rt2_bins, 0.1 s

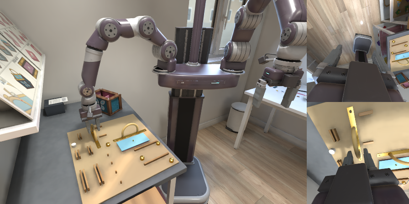R 246 -551 76, 0 0 -100, -51 86 0, 35. L 426 164 325, 0 0 -100, 0 -100 0, 94. Base. Camera 923 -259 578, -89 2 -45, 1 100 1

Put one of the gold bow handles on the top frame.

0 128 128 128 128 128 128 255 128 128 128 128 128 128 0 128 128 128
